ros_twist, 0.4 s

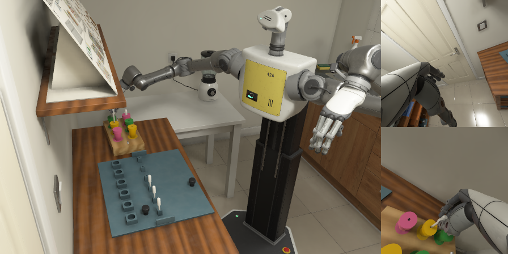R 489 -699 1056, 2 -5 -100, 84 -54 4, 4, tips 17 41 133, 26 62 135, 6 59 134, -11 47 60. L 510 482 1426, 0 0 -100, -100 0 0, 104, tips 9 10 133, 25 -112 135, 7 -113 135, -11 -113 131. Base. Camera 1328 794 1901, -60 -63 -49, -73 68 2

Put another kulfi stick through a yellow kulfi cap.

right_twist: {linear: {x: 0.000, y: 0.000, z: -0.034}, angular: {x: 0.00, y: 0.00, z: 0.00}}
right_gripper: {position: 0.000}
right_thumb: {thumb_x: 0.000, thumb_y: 0.006, thumb_z: 0.000}
right_index: {index_x: 0.000, index_y: -0.003, index_z: 0.000}
right_middle: {middle_x: -0.001, middle_y: -0.004, middle_z: -0.003}
right_ring: {ring_x: 0.000, ring_y: 0.000, ring_z: 0.000}
left_twist: {linear: {x: 0.000, y: 0.000, z: 0.000}, angular: {x: 0.00, y: 0.00, z: 0.00}}
left_gripper: {position: 0.104}
left_thumb: {thumb_x: 0.000, thumb_y: 0.000, thumb_z: 0.000}
left_index: {index_x: 0.000, index_y: 0.000, index_z: 0.000}
left_middle: {middle_x: 0.000, middle_y: 0.000, middle_z: 0.000}
left_ring: {ring_x: 0.000, ring_y: 0.000, ring_z: 0.000}
cmd_vel: {linear: {x: 0.000, y: 0.000}, angular: {z: 0.000}}
